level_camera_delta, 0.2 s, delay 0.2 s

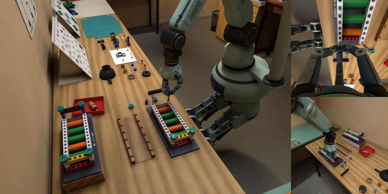R 93 582 742, 0 100 0, -98 0 20, 9, tips 0 -10 146, 11 7 146, -12 7 146. Base. Camera 683, -2 64 77, 100 3 0

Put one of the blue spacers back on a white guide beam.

R500530500500500500491t500513494i482490488m514492492 B500500500
